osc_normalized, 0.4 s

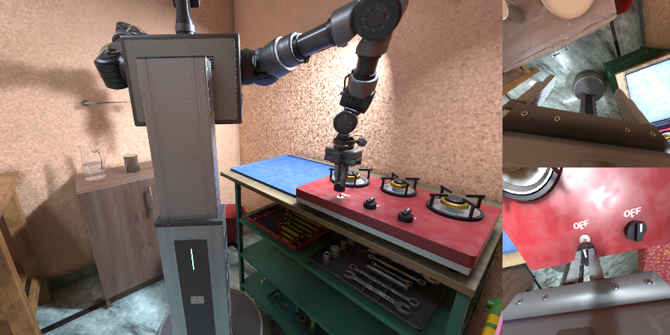R -68 -512 137, -1 0 -100, -81 -59 1, 11. L 584 186 392, 0 0 -100, 0 -100 0, 110. Base. Camera -816 -188 436, 95 -2 -30, -3 -100 -2

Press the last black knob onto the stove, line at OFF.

[0.042, -0.052, -0.054, 0.000, 0.000, 0.000, 1.00, 0.000, 0.000, 0.000, 0.000, 0.000, 0.000, -1.00, 0.000, 0.000, 0.000]
